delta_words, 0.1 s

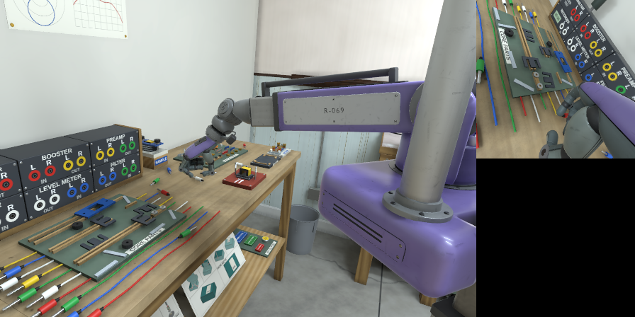R -107 370 892, 5 99 10, -98 7 -18, 11, tips 17 26 104, 17 68 106, 6 36 87, -9 32 78, -18 33 70. Base. Camera 466, 2 32 95, 100 -5 0

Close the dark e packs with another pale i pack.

R left 31 down 3 near 46 tipnear 3 ccw 8 tipright 1 close 7t500504499i501496499m500500500r500500499l500500500 B500500500
